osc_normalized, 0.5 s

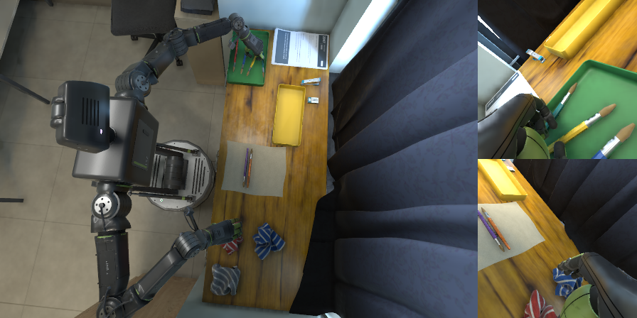R 410 -268 952, -1 0 -100, 94 34 -1, 96, tips 15 -12 123, 21 106 124, 4 106 125, -13 107 122, -28 104 102. L 485 593 777, 1 1 -100, -95 32 -1, 9, tips 17 -30 106, 18 -65 107, 6 -43 74, -10 -40 67, -21 -39 60. Base. Camera 467 -190 1922, -2 20 -98, 100 8 0

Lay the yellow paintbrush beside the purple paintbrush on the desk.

[0.000, 0.000, 0.000, 0.000, 0.000, 0.000, -1.00, 0.000, 0.000, 0.000, 0.000, 0.000, 0.000, 0.000, 0.000, 0.000, 0.000, 0.000, 0.000, 0.000, 0.000, 0.000, 0.015, 0.003, -0.137, 0.000, 0.000, 0.000, 0.80, 0.000, 0.000, 0.000, 0.000, 0.000, 0.000, 0.000, 0.000, 0.000, 0.000, 0.000, 0.000, 0.000, 0.000, 0.000, 0.000, 0.000, 0.000]
